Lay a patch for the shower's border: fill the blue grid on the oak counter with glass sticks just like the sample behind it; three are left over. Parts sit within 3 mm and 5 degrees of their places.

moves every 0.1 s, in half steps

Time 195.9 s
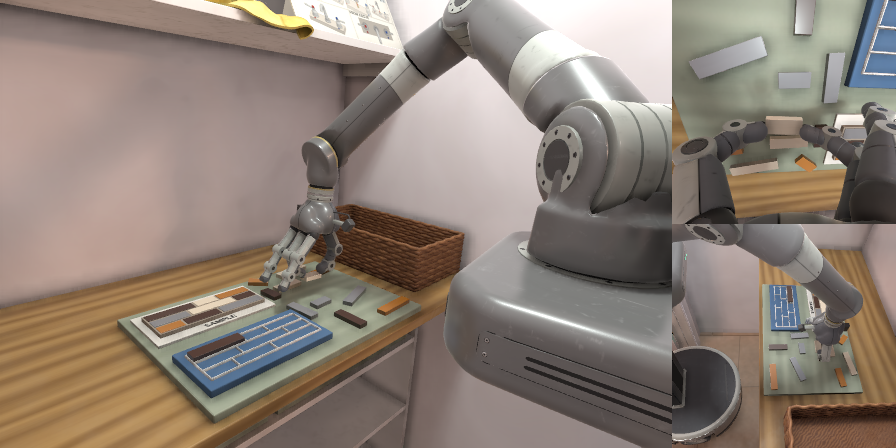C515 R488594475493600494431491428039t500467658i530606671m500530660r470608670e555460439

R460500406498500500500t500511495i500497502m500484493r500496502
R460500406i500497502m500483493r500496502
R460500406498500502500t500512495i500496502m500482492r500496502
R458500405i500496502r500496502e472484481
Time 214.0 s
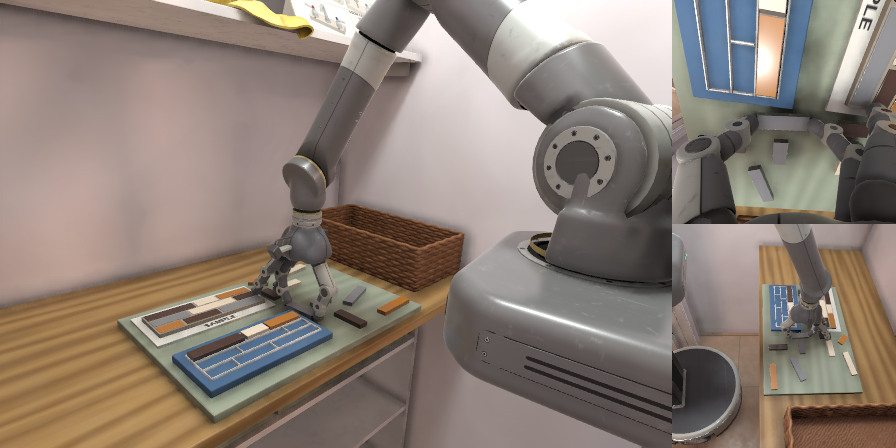C515 R486601454499600501422499563066t500453676i530610668m500543678r470604672e531449423

R500466498498496500500i500492505r500491504
R494454493498490500500i500492505r500494503
R483458469500470500500
R466468442500450500500
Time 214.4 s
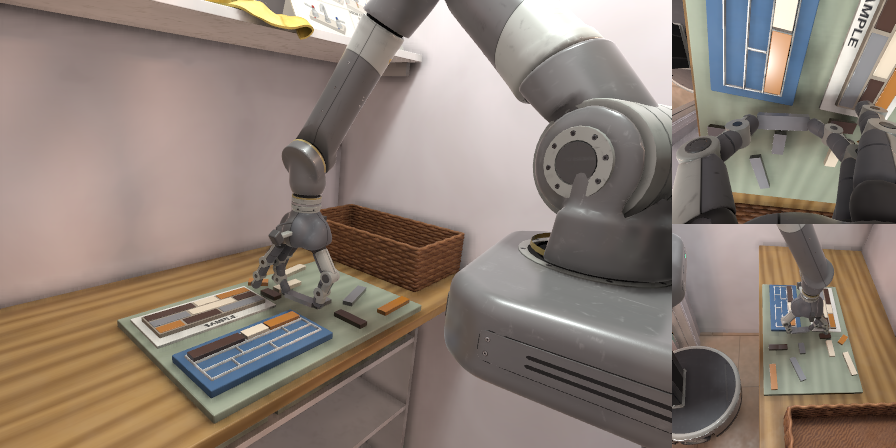C515 R485593451498600500415499553066t500453676i530600675m500543678r470596676e534444419

R454482426500438500500
R453494420500434500500
R453498418500434502500
R450498416500434502500
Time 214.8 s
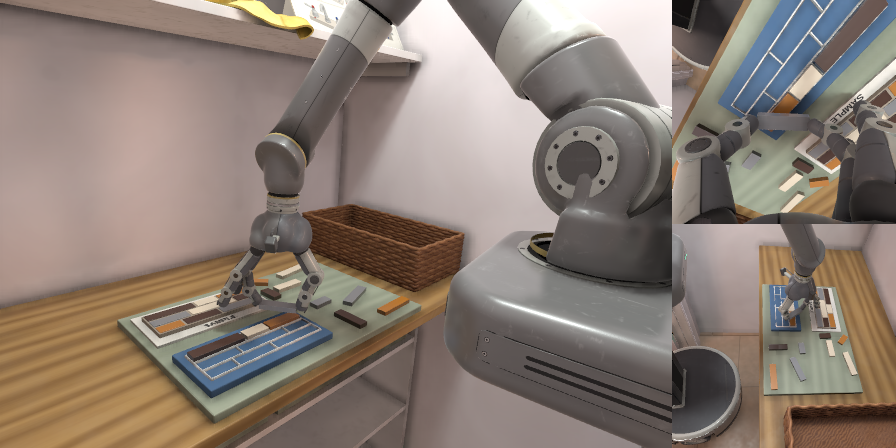C515 R474591434498600500400498507066t500453676i530599675m500543678r470596676e531442414

R450502416500434502500
R453506418498434500500
R453508422498436500500
R456512425498440502500
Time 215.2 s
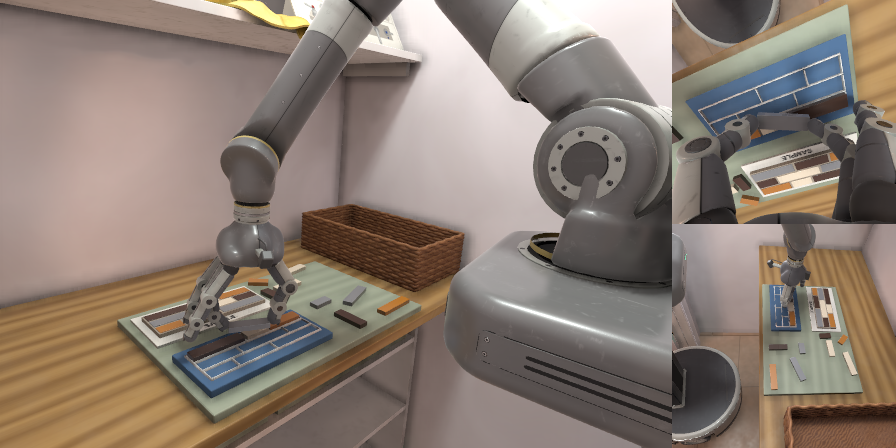C515 R465591418498600498407497462066t500453676i530598675m500543678r470596676e524443412

R462510436498450502500
R472506451498460502500
R479502468498472502500
R488502480500484500500
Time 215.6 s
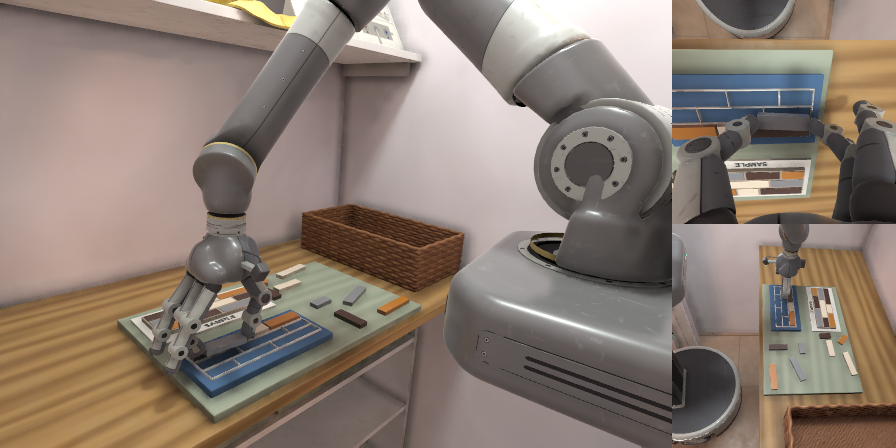C515 R457593404497600497428496430066t500453676i530598675m500543678r470596676e519446411

R494500491500494500500
hold
hold
R502500500500500500500
